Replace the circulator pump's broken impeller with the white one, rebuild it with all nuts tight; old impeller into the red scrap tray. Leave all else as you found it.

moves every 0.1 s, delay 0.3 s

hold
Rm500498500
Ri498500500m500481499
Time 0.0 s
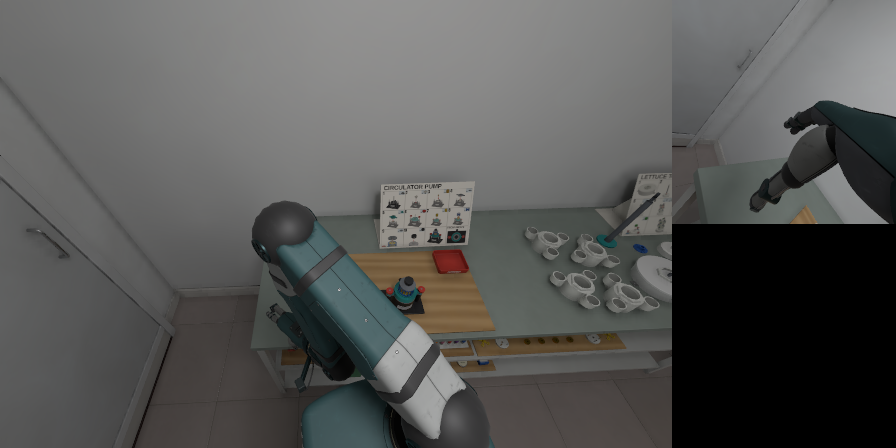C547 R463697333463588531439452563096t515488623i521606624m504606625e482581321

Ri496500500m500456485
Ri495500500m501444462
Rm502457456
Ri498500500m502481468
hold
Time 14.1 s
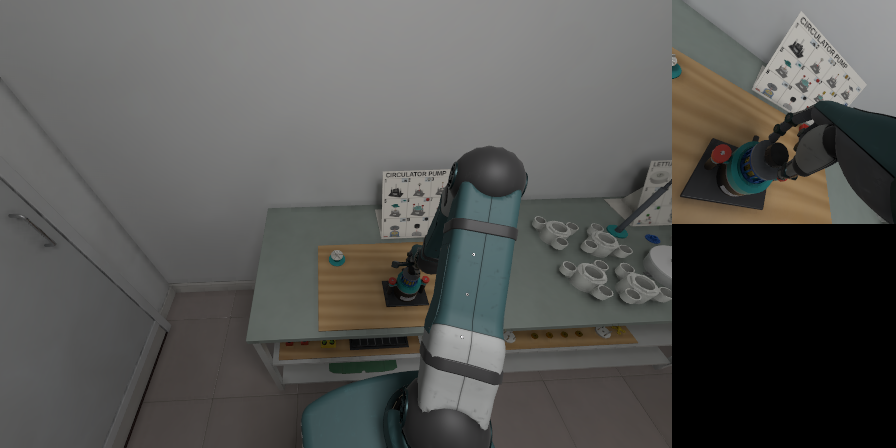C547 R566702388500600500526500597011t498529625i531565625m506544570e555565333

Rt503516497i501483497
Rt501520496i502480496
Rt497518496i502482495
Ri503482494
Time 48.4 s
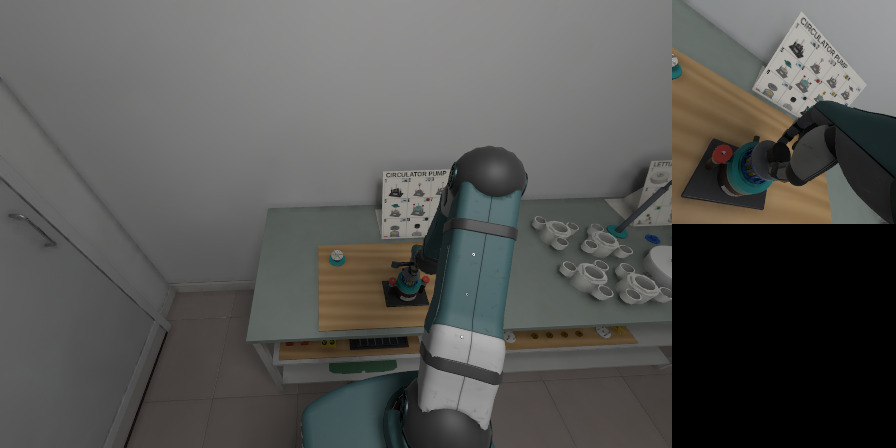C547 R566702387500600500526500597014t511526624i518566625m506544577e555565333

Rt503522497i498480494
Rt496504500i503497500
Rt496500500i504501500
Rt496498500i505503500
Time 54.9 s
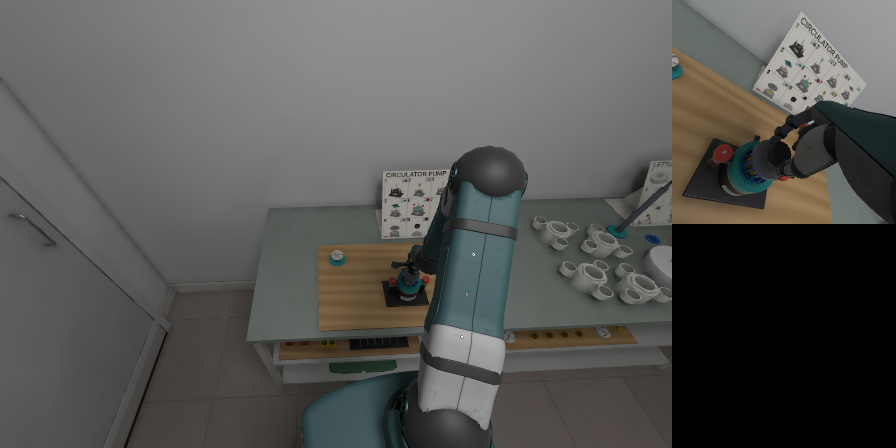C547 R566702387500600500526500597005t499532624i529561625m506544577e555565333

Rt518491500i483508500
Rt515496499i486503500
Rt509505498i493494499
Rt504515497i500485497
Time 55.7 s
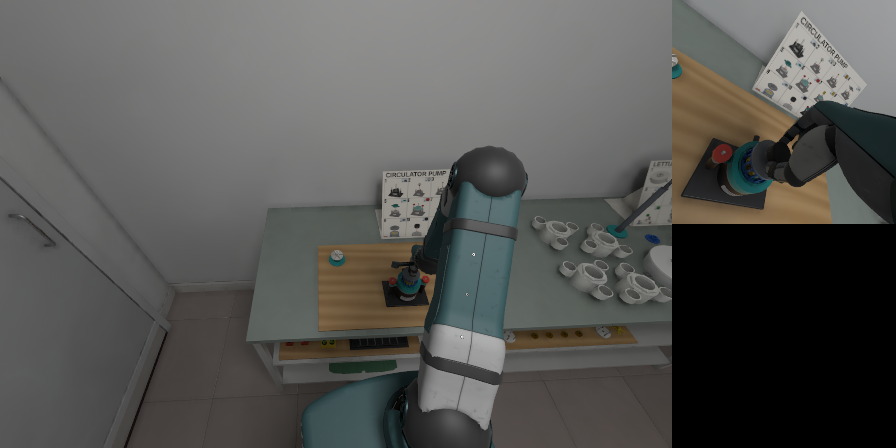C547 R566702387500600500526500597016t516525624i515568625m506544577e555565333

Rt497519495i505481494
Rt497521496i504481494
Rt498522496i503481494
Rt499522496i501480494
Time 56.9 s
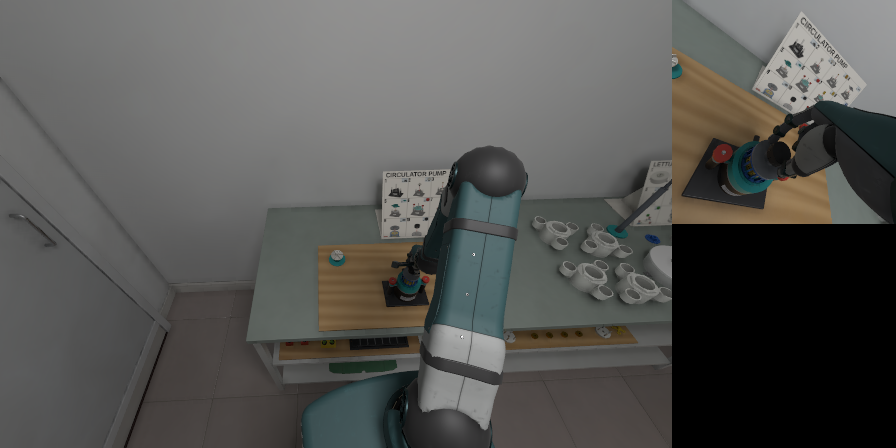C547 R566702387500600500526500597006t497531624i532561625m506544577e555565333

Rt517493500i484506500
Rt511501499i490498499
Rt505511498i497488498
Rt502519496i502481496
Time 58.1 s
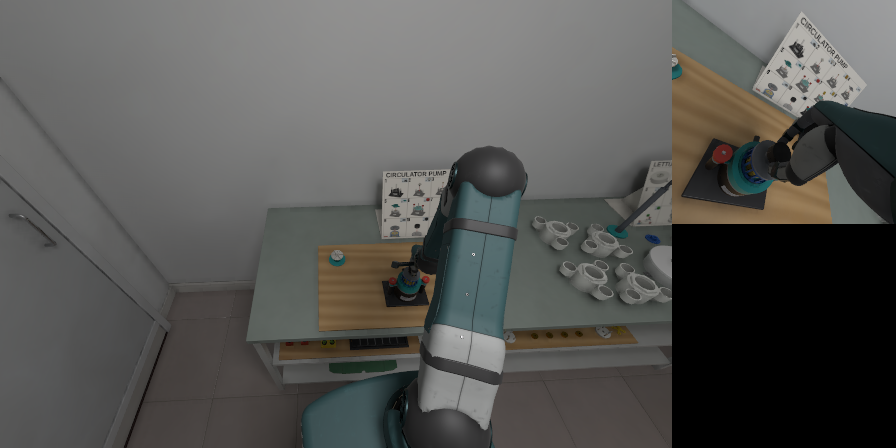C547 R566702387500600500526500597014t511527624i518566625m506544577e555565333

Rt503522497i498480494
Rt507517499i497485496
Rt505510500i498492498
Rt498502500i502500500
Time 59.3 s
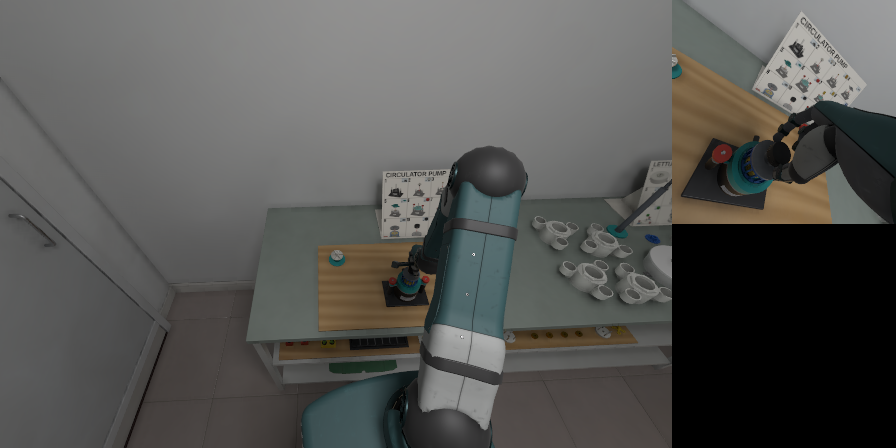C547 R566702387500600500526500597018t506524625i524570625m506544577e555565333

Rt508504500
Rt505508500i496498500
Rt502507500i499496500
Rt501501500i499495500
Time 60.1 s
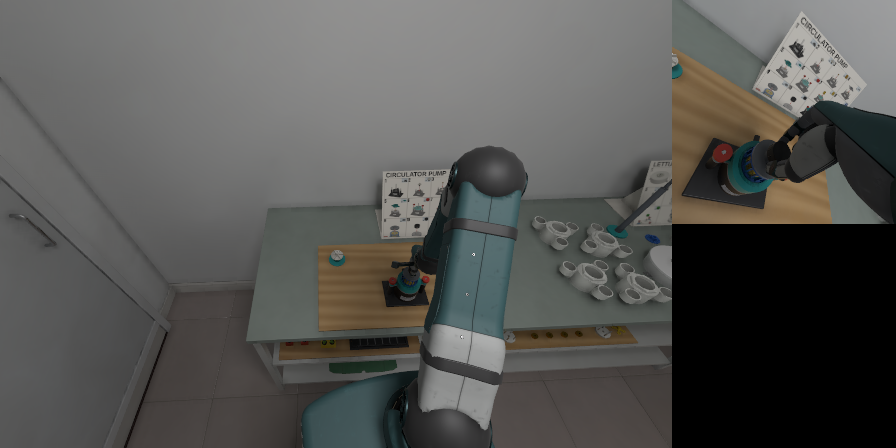C547 R566702387500600500526500597016t514526625i515569626m506543574e555565333

Rm500500497
Rt502518495m500500497
Ri502486496m500500497
Rm500500497
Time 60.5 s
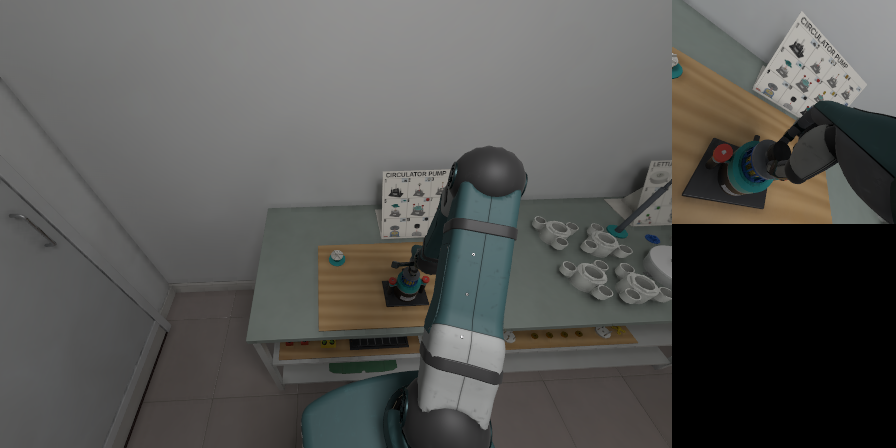C547 R566702387500600500526500597013t514528624i515568625m506543572e555565333

Rm500500497
Ri502483495m500500501
Rt501506499i501495499m500500503
Rt500495500i500505500m500500504
Rm500500503
Rt501497500i499504500m500501503
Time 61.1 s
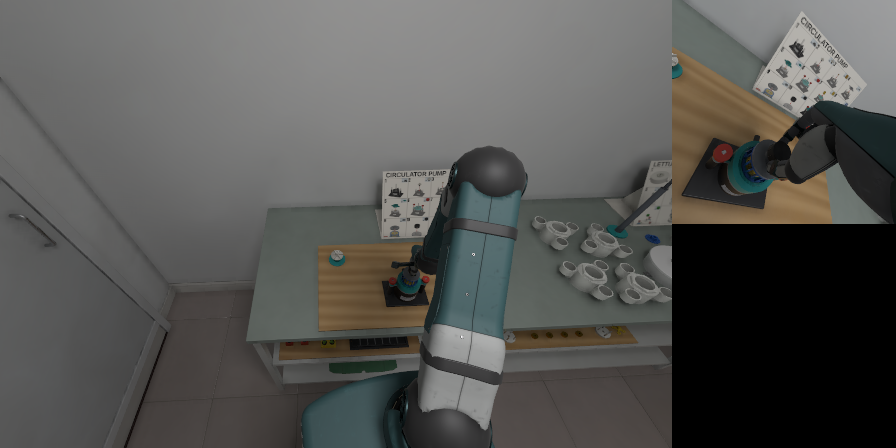C547 R566702387500600500526500597013t514527624i516568625m506543568e555565333

hold
Rt502500500i499501500m500501502
Rt501502500i499498500m500500502
Rt501509499i500491499
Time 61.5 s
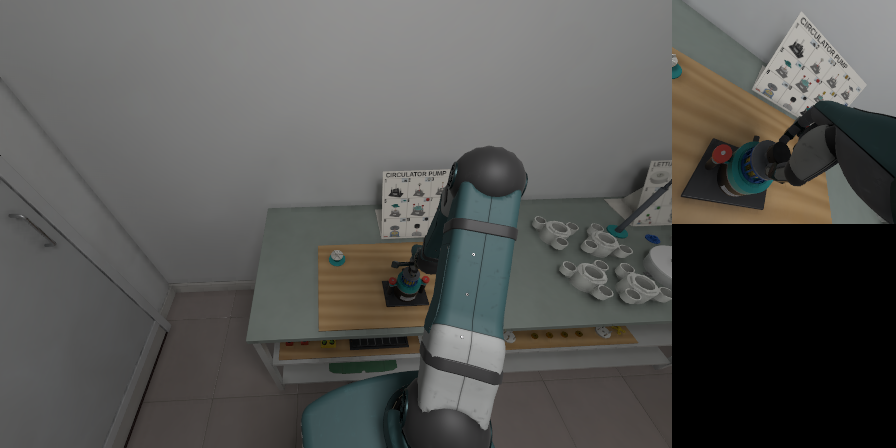C547 R566702387500600500526500597020t515523625i515572625m506543572e555565333

Rt501517497i502483497m500500502
Rt501520495i503480495
Rt497518495i503482495
Rt496519495i503482495
Ri504482495
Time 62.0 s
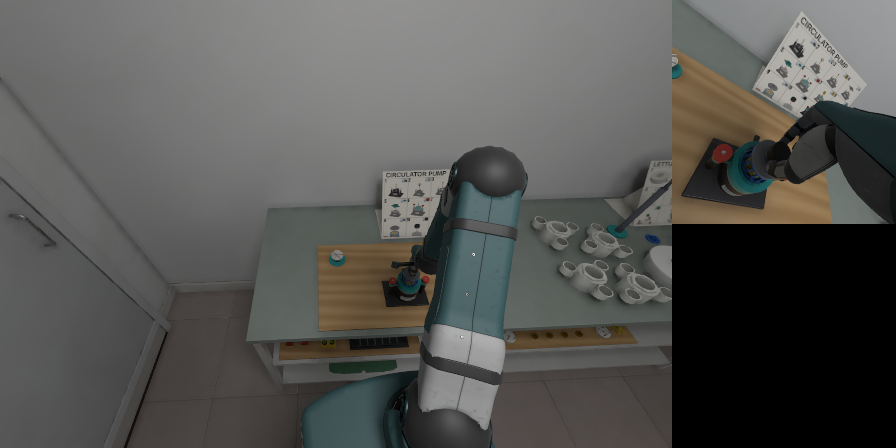C547 R566702387500600500526500597014t516527625i515568625m506543575e555565333

Rt497521495i505482495m500500501
Rt498522495i505481494
Rt499523495
Rt501524496i501481494
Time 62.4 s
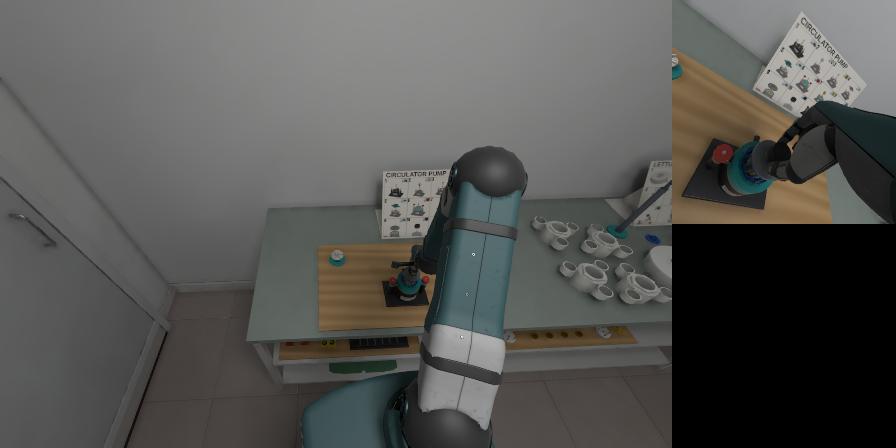C547 R566702387500600500526500597013t511527625i518567625m506544576e555565333

Ri499481494
Rt505523497i498481495
Rt496503499i504499500
Rt495500499i505502500
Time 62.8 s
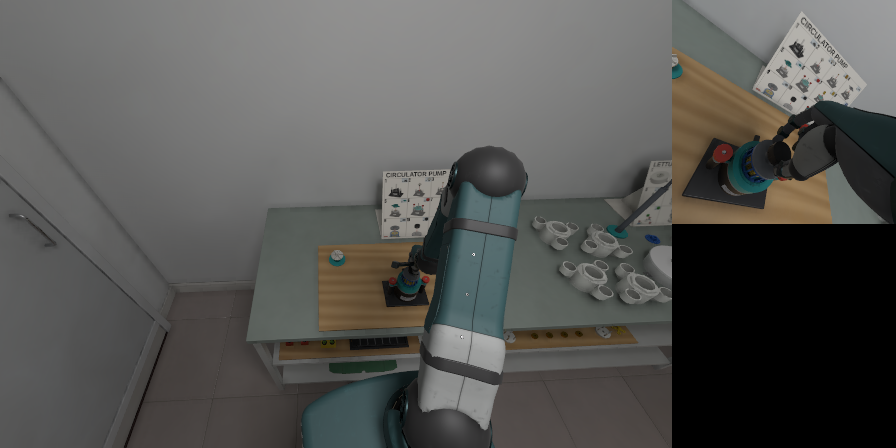C547 R566702387500600500526500597008t503531625i527563625m506544576e555565333

Rt497498500i503504500
Rt502495500i497507500
Rt511492500i489509500
Rt517492500i483508500
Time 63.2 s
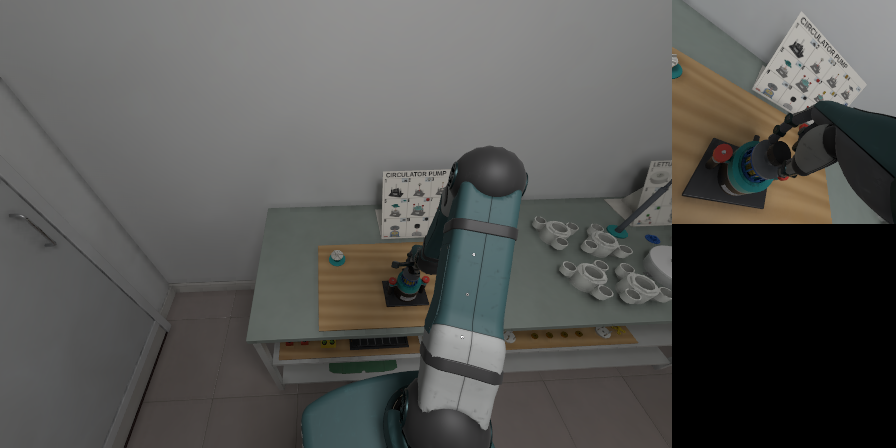C547 R566702387500600500526500597005t497532624i533562625m506544576e555565333

Rt516495500i485504500
Rt511503499i492497499
Rt505513497i499487498
Rt502520495i502481496
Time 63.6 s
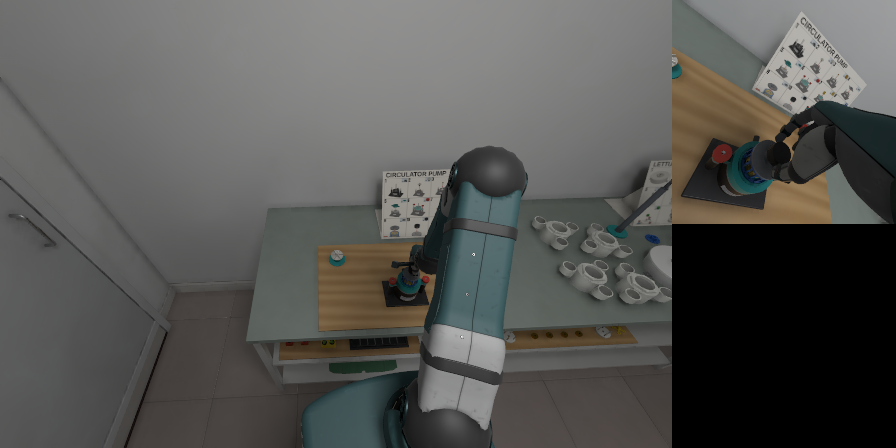C547 R566702387500600500526500597018t509524625i520571625m506544576e555565333

Rt498519496i503482496
Rt497518495
Rt497519495i504482495
Rt498520495i504482494
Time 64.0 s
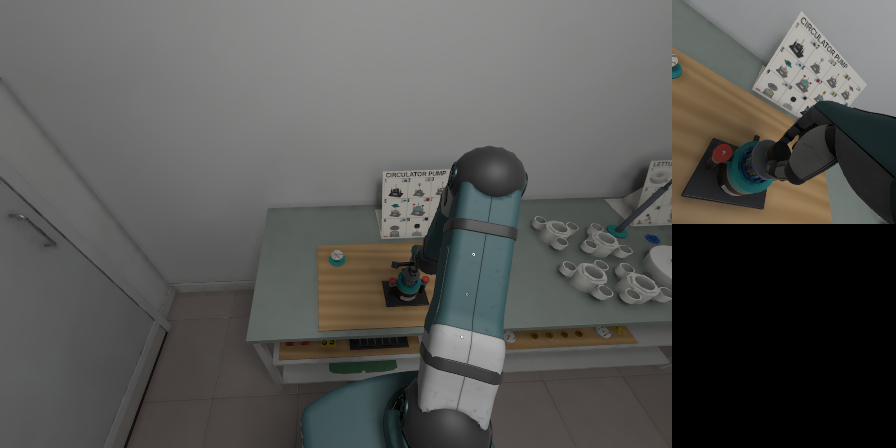C547 R566702387500600500526500597014t515527624i515567625m506544576e555565333

Rt498521495
Rt499522495i503481494
Rt501523496
Rt502524497i501481495
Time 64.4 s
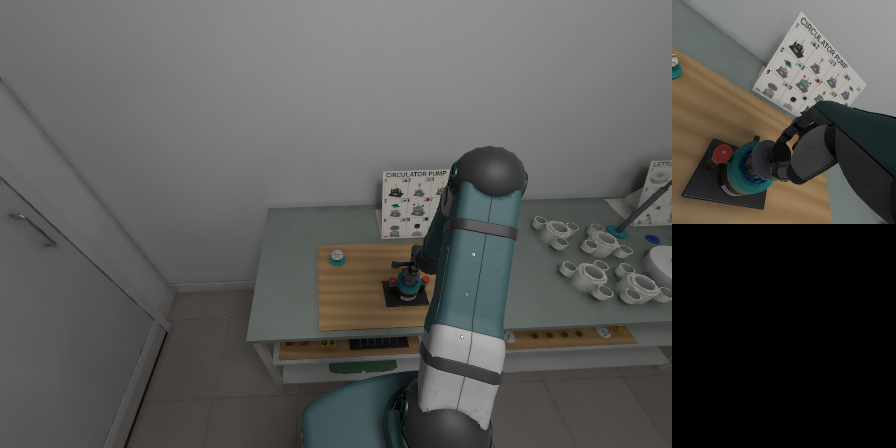C547 R566702387500600500526500597013t509527624i520566625m506544576e555565333

Ri499481495
Rt497504500i505497500
Rt496500500i504501500
Rt497498500i504503500
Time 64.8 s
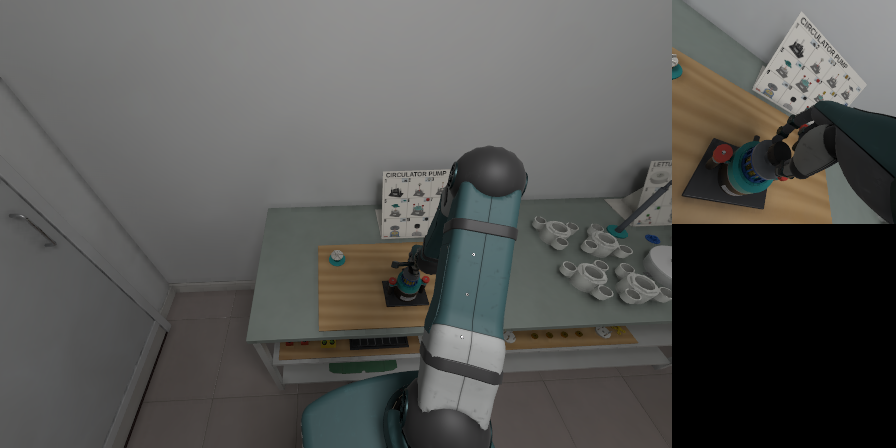C547 R566701387500600500526500597006t501532625i527562625m506544576e555565333

Rt500497500i500506500
Rt508493500i493509500
Rt515491500i485509500
Rt518492500i483507500
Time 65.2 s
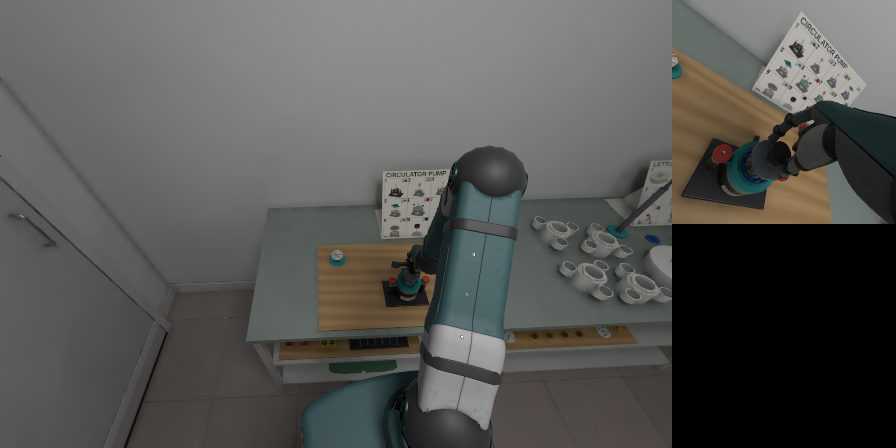C547 R566702387500600500526500597006t495532624i533562625m506544576e555565333

Rt513499499i489500499
Rt507509498i496490498
Rt503518496i501482497
Rt501520495i502481496
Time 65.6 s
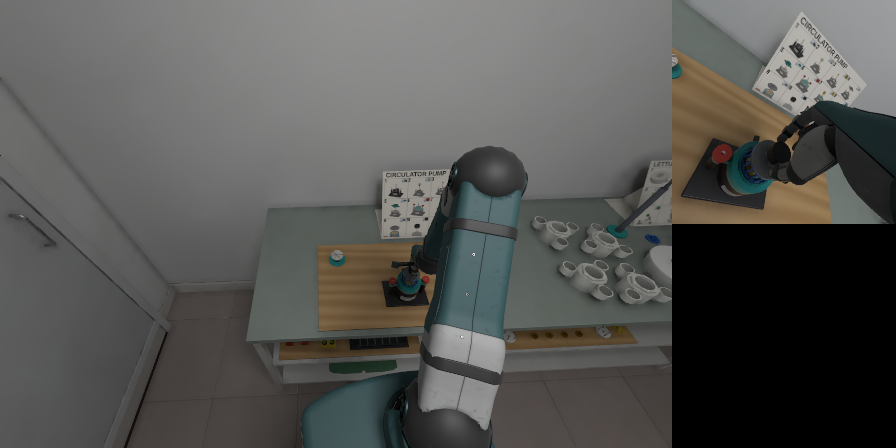C547 R566702387500600500526500597019t512524625i517572625m506544576e555565333

Rt497518495
Ri504482495
Rt497519495
Rt498520495i505481494
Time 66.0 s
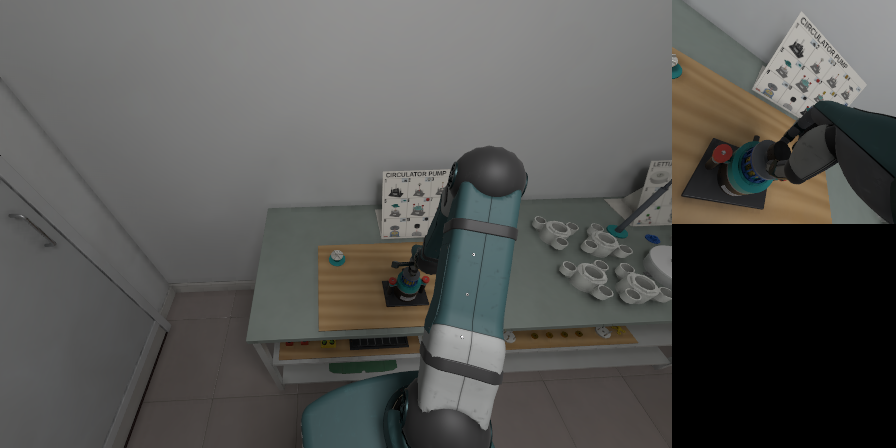C547 R566702387500600500526500597013t515527624i515568625m506544576e555565333

Rt498521495i504481494
Rt498523495
Rt498523496i502481494
Rt499524496i500480494
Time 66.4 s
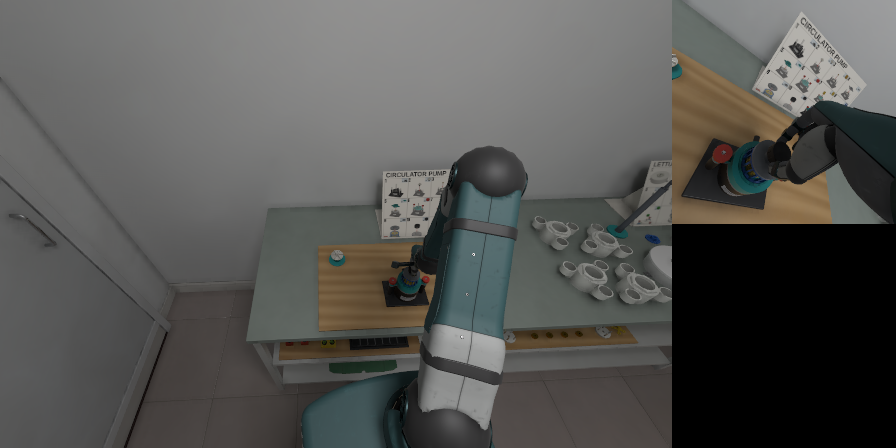C547 R566702387500600500526500597013t511527625i519566625m506544576e555565333

hold
Rt490504499i504499500
Rt489501498i505502500
Rt492500498i503503500
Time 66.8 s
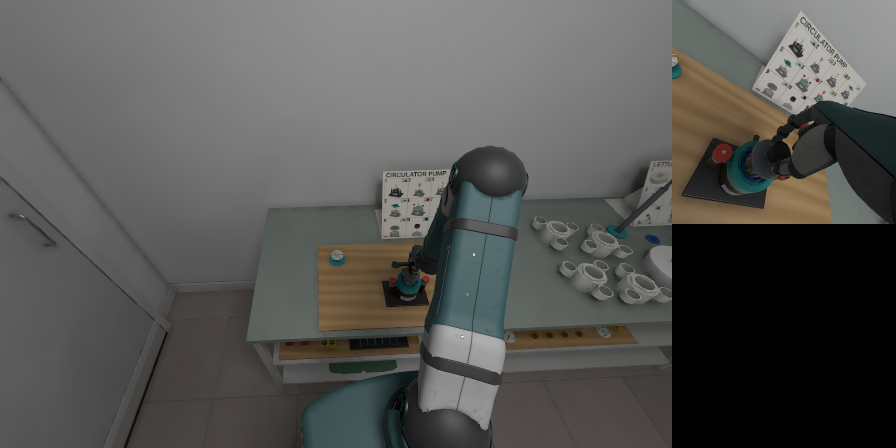C547 R566701387500600500526500596010t508529626i527563625m506544576e556565333

Rt503496499i497506500
Rt511493500i489507500
Rt516493500i485506500
Rt514497500i488502500
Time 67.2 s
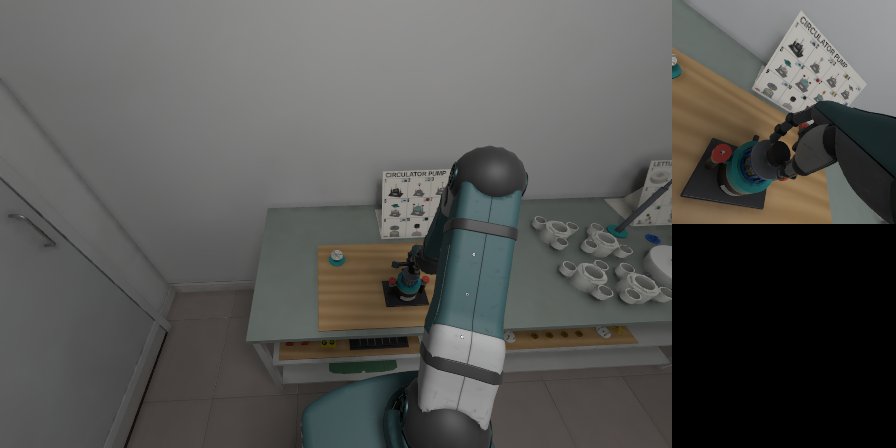C547 R566702387500600500526500597009t498530625i531565625m506544576e555565333

Rt508506499i494494499
Rt503515497i499485497
Rt502520495i502481495
Rt498519495i503482495
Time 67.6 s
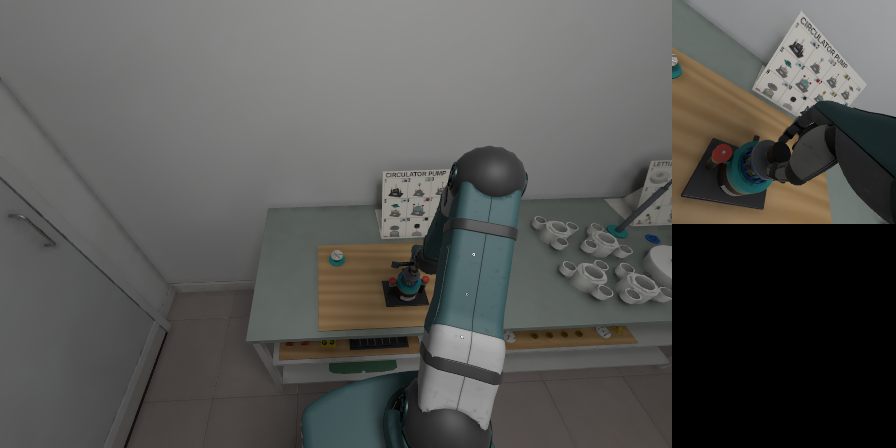C547 R566702387500600500526500597019t514524625i516572625m506544576e555565333

hold
Rt498519495
Rt498519495i503482495
Rt498520495
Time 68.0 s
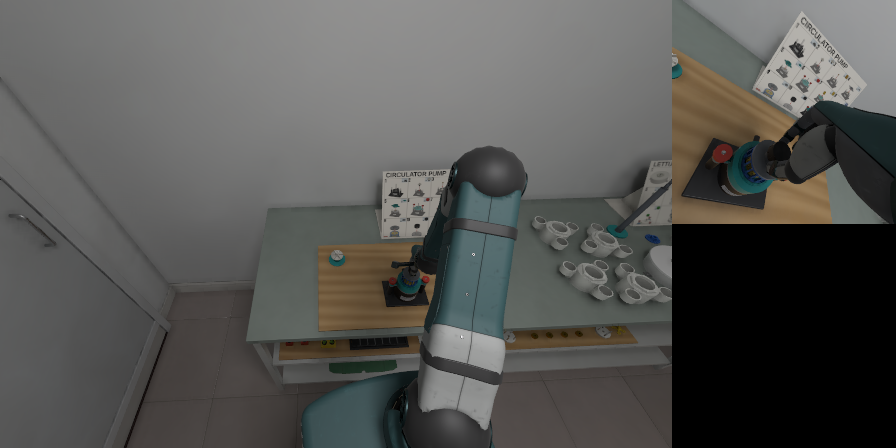C547 R566702387500600500526500597014t514527625i516567625m506544576e555565333

Ri504482494
Rt498521495
Ri503481494
hold
Rt495501499i502500500
Rt494498499i503503500
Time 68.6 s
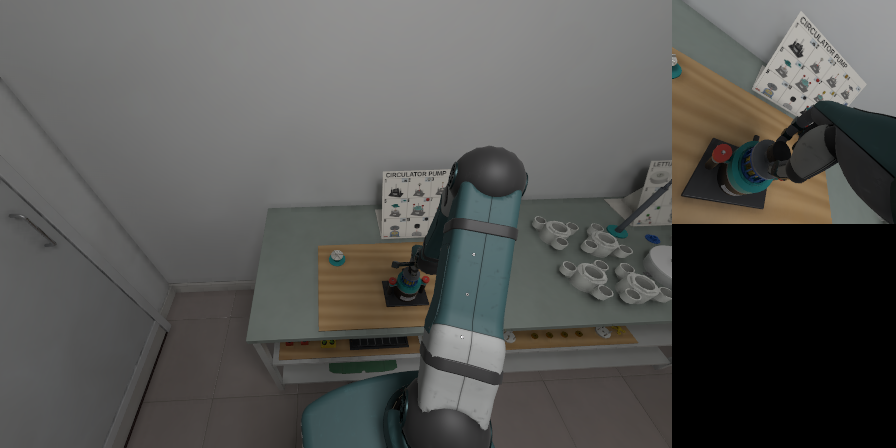C547 R566702387500600500526500597013t512527625i520567625m506544576e555565333

Rt494498499i502504500
Rt499498500i499504500
Rt505498500i495504500
Rt509498500i491503500
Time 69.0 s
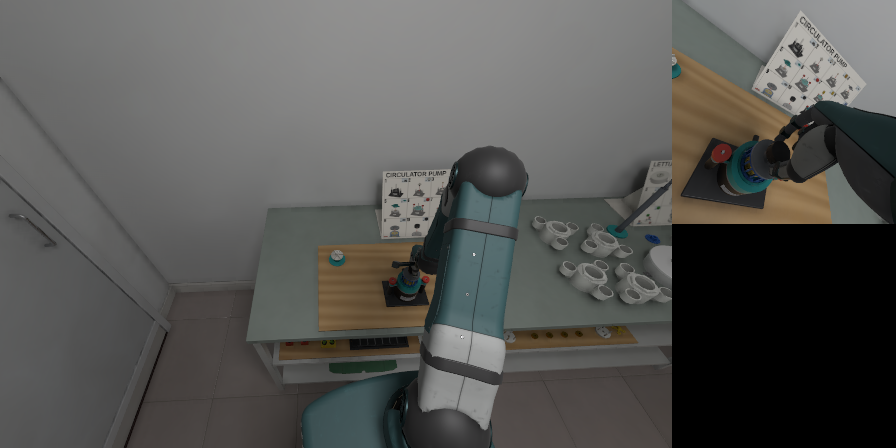C547 R567702387500600500526500596015t508526625i523568625m506544576e555565333

Rt509498500i492501500
Rt506503499i495496499
Rt503512498i500487498
Rt502519496i502481496
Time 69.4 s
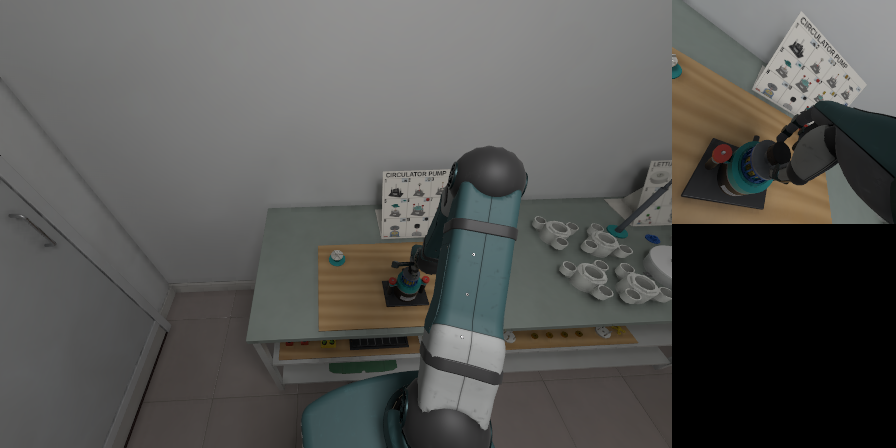C547 R566702387500600500526500597019t510524625i519572625m506544576e555565333

Rt497519495i503481495
hold
Rt498518495
hold
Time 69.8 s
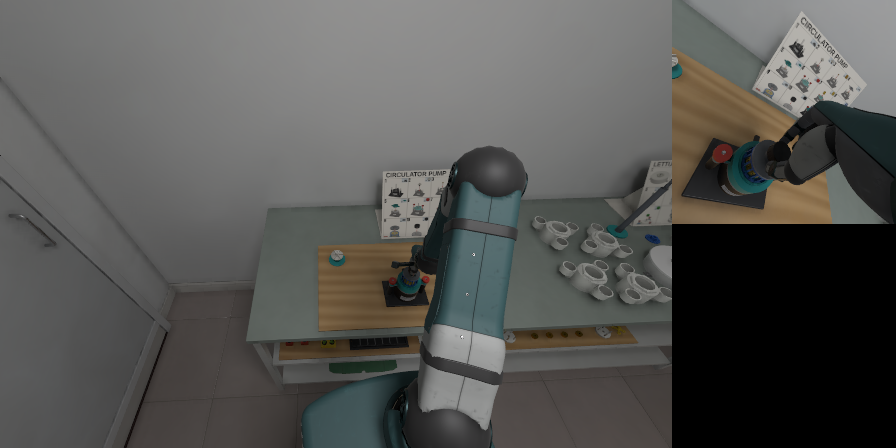C547 R566702387500600500526500597014t515527624i515568625m506544576e555565333

Rt499519495i503483495
hold
Rt498519495i503482495
Rt498519495
hold
Rt499501500i502500500
Rt498498500i502503500
Rt498497500i502505500
Rt499497500
Rt501498500i498503500
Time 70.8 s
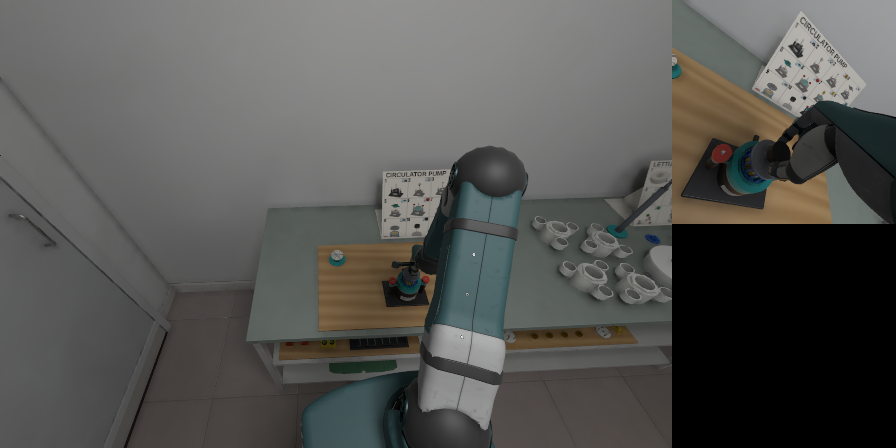C547 R566702387500600500526500597015t512526625i518568625m506544576e555565333

Rt504499500i496501500
Rt505499500i495501500
Rt504502500i497498500
Rt503509498i500491498
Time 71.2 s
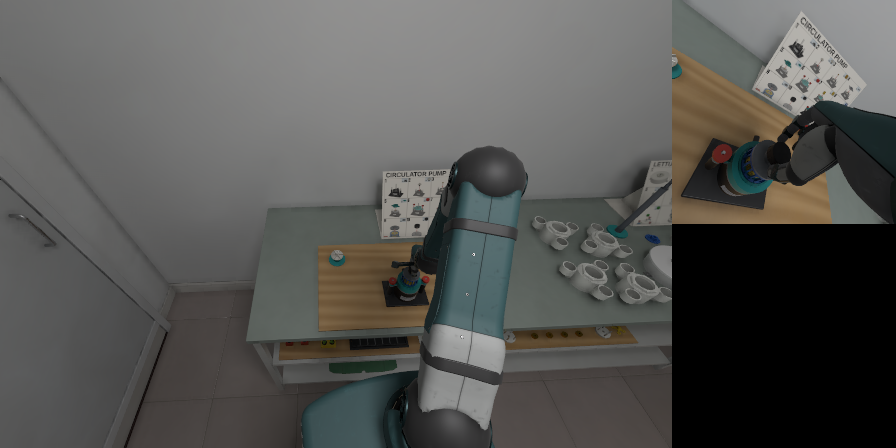C547 R566702387500600500526500597020t511523625i518572625m506544576e555565333

Rt502517497i502483497
Rt501521495i502480495
Rt497519495i502482495
hold
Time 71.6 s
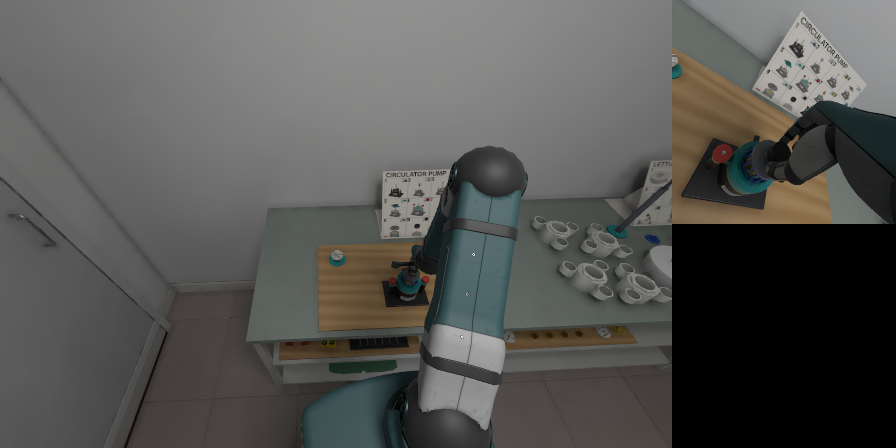C547 R566702387500600500526500597016t515526624i515569625m506544576e555565333

Ri503483495
hold
hold
hold
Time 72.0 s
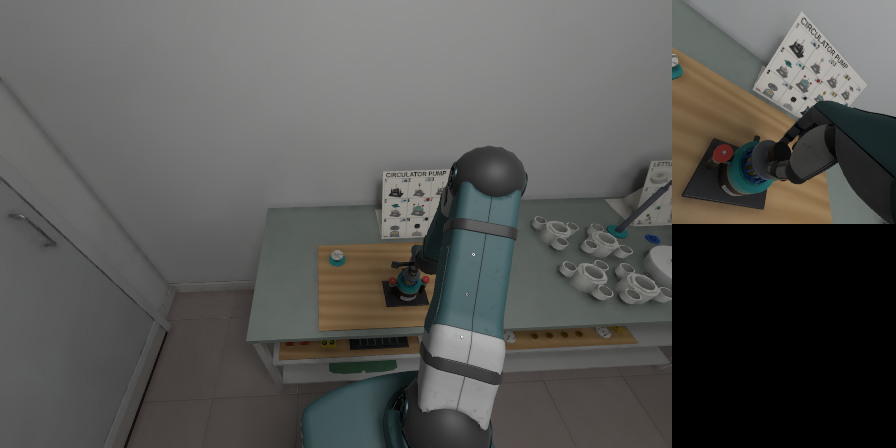C547 R566702387500600500526500597014t513527625i515567625m506544576e555565333

Ri503482495
Rt499519495
hold
Rt500499500i500502500
Rt500496500i500505500
Ri500505500
Rt501498500
Rt502499500i499502500
Rt503500500i498501500
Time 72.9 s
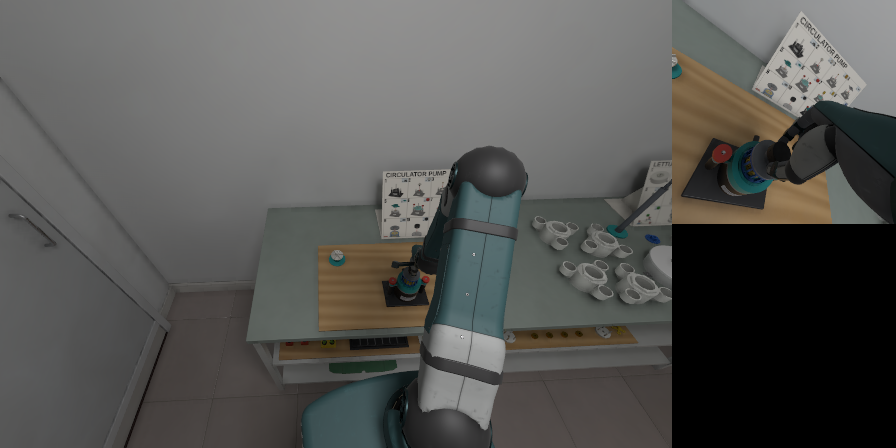C547 R566702387500600500526500597017t513525625i516569625m506544576e555565333

Rt502501500i498499500
Rt501506499i499494499
Rt501514498i501486498
Rt501520495i503481496
Rt497519495i503482495
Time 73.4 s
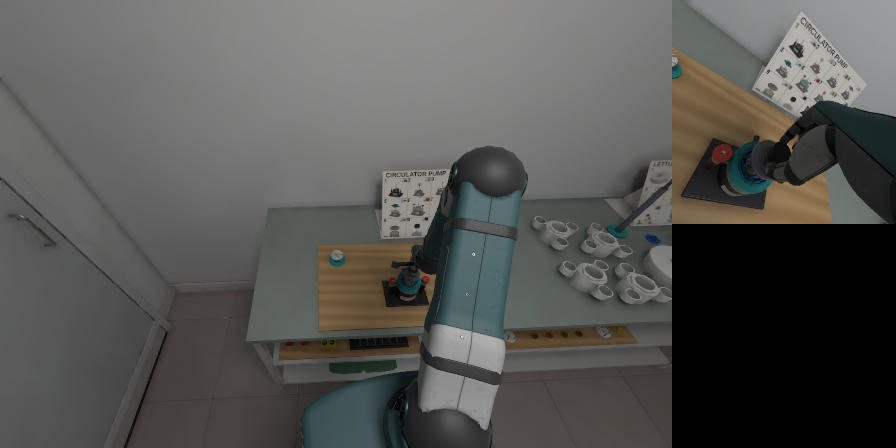C547 R566702387500600500526500597019t516524625i515572625m506544576e555565333

Ri503482495
hold
hold
hold
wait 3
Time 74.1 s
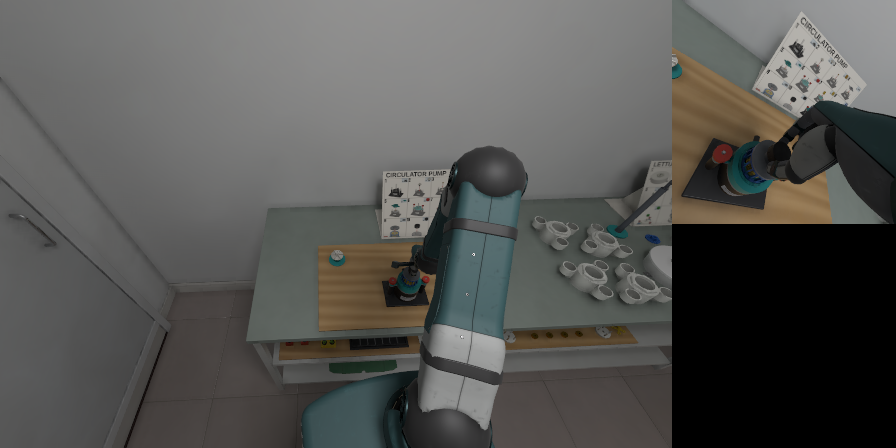C547 R566702387500600500526500597014t514527625i515567625m506544576e555565333

hold
Rt503518496i502485496
Rt502509498i500493498
Rt501499500i499503500
Rt500496500i499505500
Ri500504500
hold
Ri501501500
hold
Ri500499500
Rt501499500m500500498
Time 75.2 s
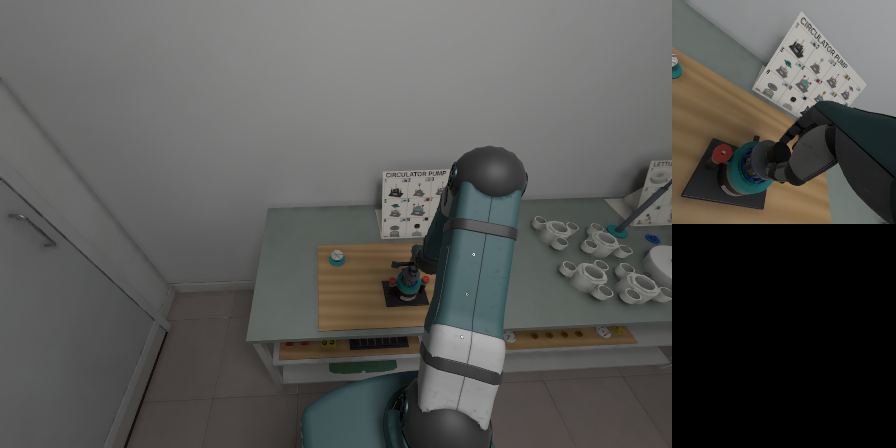C547 R566702387500600500526500597020t514523625i515572625m506544576e555565333

Ri499500500
Rt501506499i500497500
Ri500496500
Rt500506500
Rt500499500i500496500
Rt500503499i500498499
Rt501507498i501494499m500500497
Rt501512497i501492498
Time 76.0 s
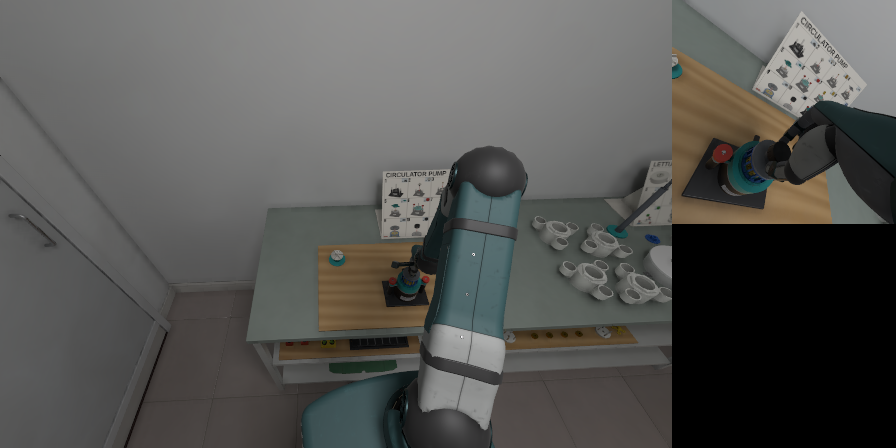C547 R566702387500600500526500597017t515525625i515569625m506544574e555565333

Rm500500497
Ri501491498m500500497
Rm500500497
Rm500500497
R500498500m500500497
R500496500
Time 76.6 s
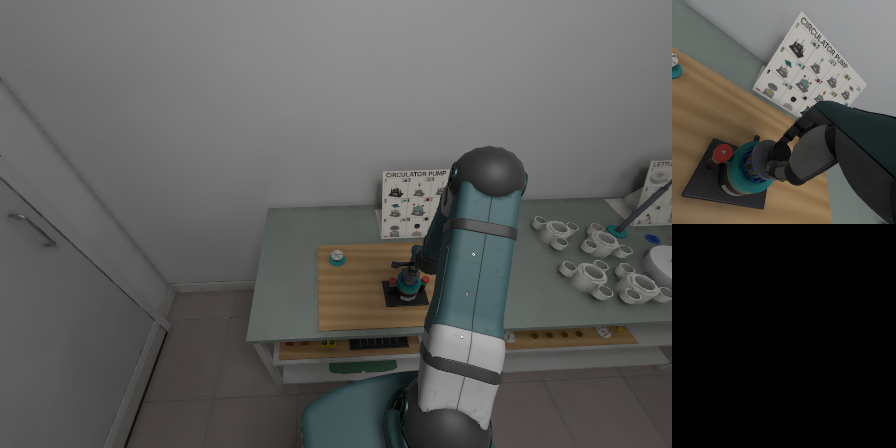C547 R566702387500600500526500597015t515526624i516568625m506544570e555565333

Rm500500497
hold
Rm500500497
hold
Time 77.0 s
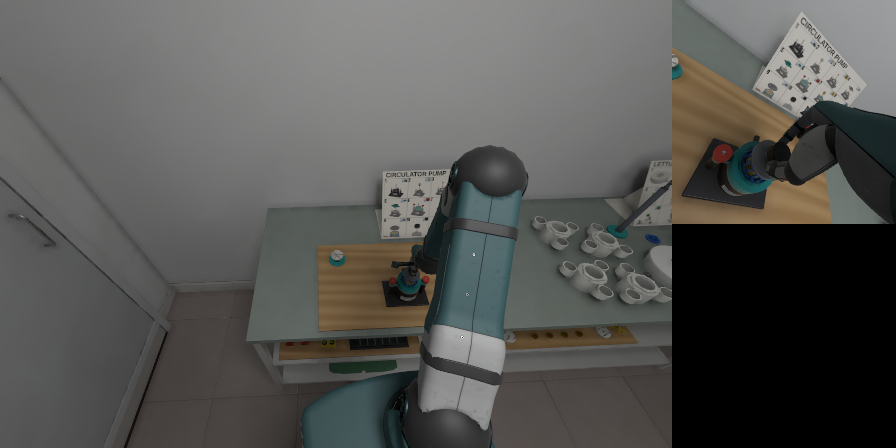C547 R566701387500600500526500597015t515526624i516568625m506544567e555565333

hold
Rm500501499
hold
hold
hold
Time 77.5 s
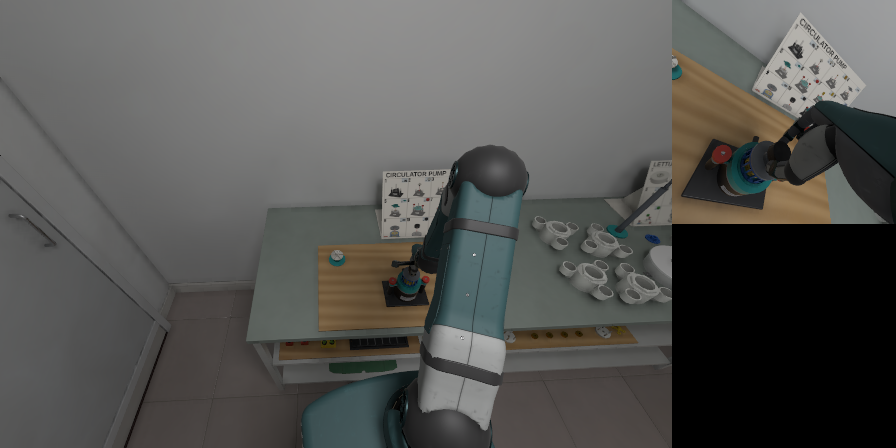C547 R566701387500600500526500597015t515527624i516568625m506544563e555564333

R500494500
R501487500
R507483501500502500500
R515484503500503500500
R527490506500505500500
R537496508500507500500
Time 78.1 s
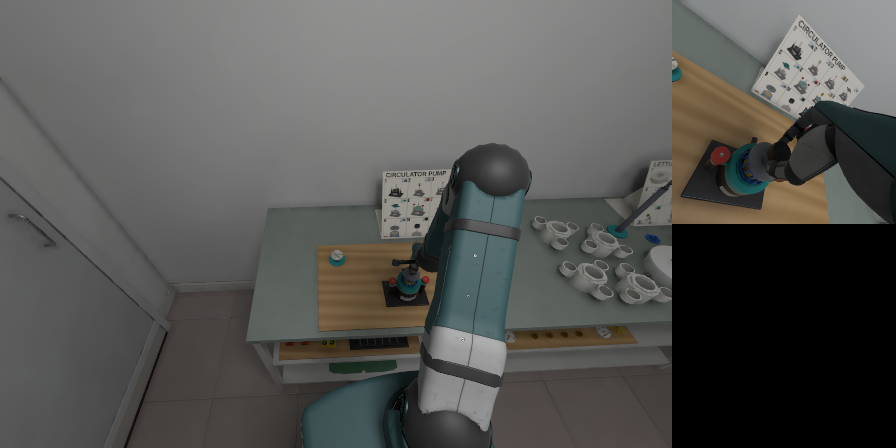C547 R566698387500600500526500597015t515527624i516568625m506545563e555562331

R545500509500509500500
R549500510500509500500
R551501510500509500500
R552503509500509500500
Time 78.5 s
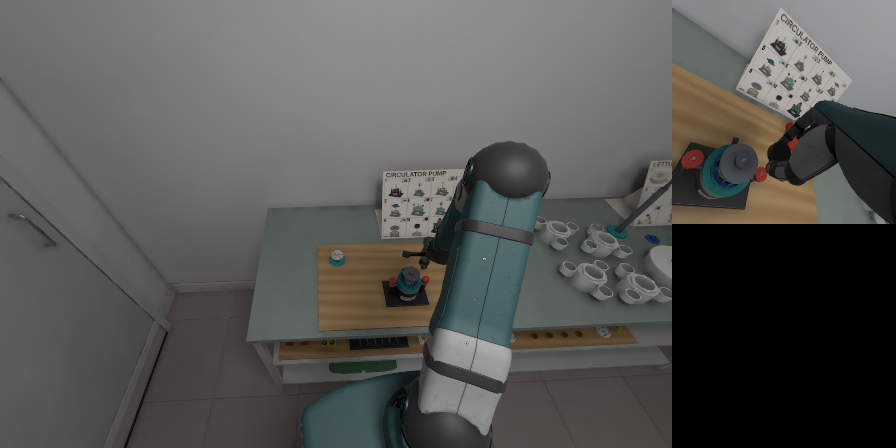C547 R576694390500600500533500594015t515527624i516568625m506545563e559560328

R551508509500508500500
R549513509500507499500
R544523508500506499500
R538531507501505499500
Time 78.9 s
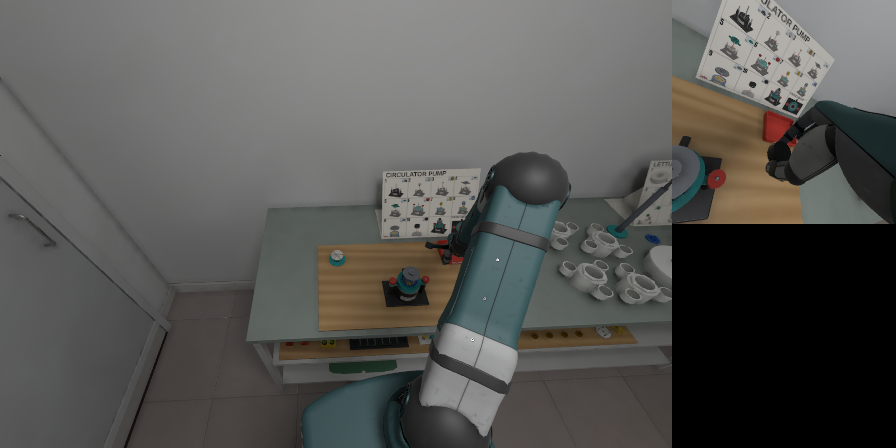C547 R597694394500600500545501589015t515527624i516568625m506545563e568565328

R530540505501504499500
R521545503501503500500
R512546501
R506543500500501499500
